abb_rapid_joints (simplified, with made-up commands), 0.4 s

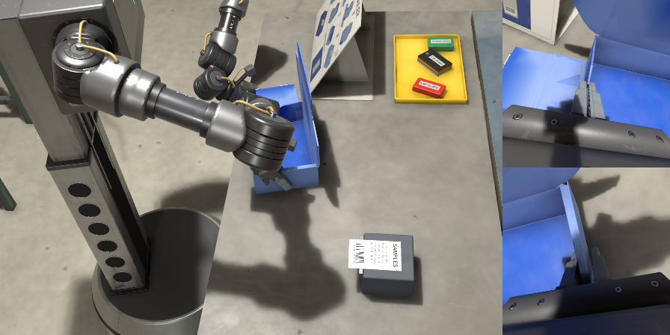R joints 74 25 -121 113 -58 -51 -7, 446 -189 30, 40 -1 -92, 1 -100 2, 19. L joints 60 11 -129 110 18 -96 -69, 436 56 47, 76 1 -65, 2 -100 0, 2. Torso joints 833. Base. Camera 421 -1224 1259, -4 67 -75, 99 -6 -11
T_ROB_R: MoveAbsJ [74.0,24.7,-120.6,113.3,-58.4,-51.2,-7.1], v10, fine, tool0;
T_ROB_R: g_MoveTo 18.6;
T_ROB_L: MoveAbsJ [60.0,11.2,-128.8,110.2,17.7,-95.8,-68.8], v10, fine, tool0;
T_ROB_L: g_MoveTo 2.3;
Set_torso [833.4];
Set_base [0.0,0.0,0.0];

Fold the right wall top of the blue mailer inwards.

T_ROB_R: MoveAbsJ [74.8,26.1,-118.1,110.5,-58.7,-36.3,-10.4], v60, fine, tool0;
T_ROB_R: g_MoveTo 18.5;
T_ROB_L: MoveAbsJ [60.3,10.7,-129.7,109.7,17.6,-95.6,-67.9], v10, fine, tool0;
T_ROB_L: g_MoveTo 0.0;
